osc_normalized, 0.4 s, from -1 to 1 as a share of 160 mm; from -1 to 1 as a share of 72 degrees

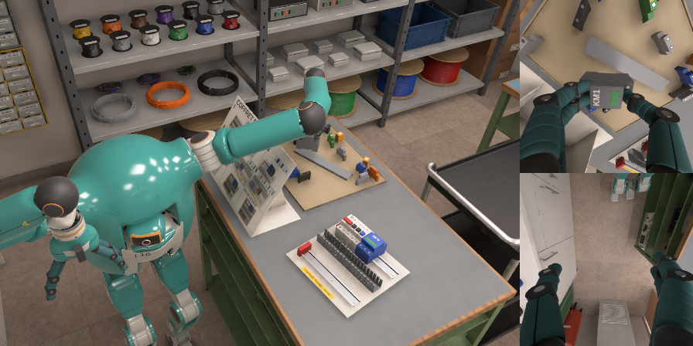R 377 -225 385, 0 0 -100, 0 100 0, 126, tips 0 -75 146, 12 74 147, -12 74 147. L 14 682 146, 0 0 -100, 77 63 0, 39, tips 0 28 145, 12 -28 147, -12 -28 146. Base. Camera 1054 -276 1215, -60 43 -67, 56 83 2

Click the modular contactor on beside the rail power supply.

[0.000, 0.000, 0.000, 0.000, 0.000, 0.000, -1.00, 0.000, 0.000, 0.000, 0.000, 0.000, 0.000, 0.000, 0.000, 0.000, 0.696, -0.139, 0.069, 0.002, 0.001, -0.372, 0.62, 0.000, 0.000, 0.000, 0.000, 0.000, 0.000, 0.000, 0.000, 0.000, 0.000, 0.000, 0.000]
